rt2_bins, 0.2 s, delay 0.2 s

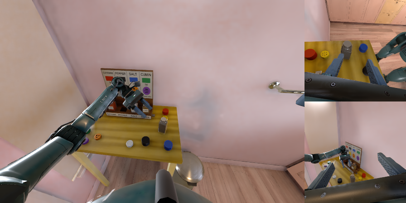R 300 -256 1367, 67 74 -7, 72 -63 28, 110. L 506 75 1063, -27 -75 -60, -94 34 0, 58. Base. Camera 116 8 1444, 78 8 -62, 10 -100 0

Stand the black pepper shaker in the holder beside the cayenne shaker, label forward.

0 128 128 128 128 128 128 0 128 128 128 128 128 128 121 129 134 114
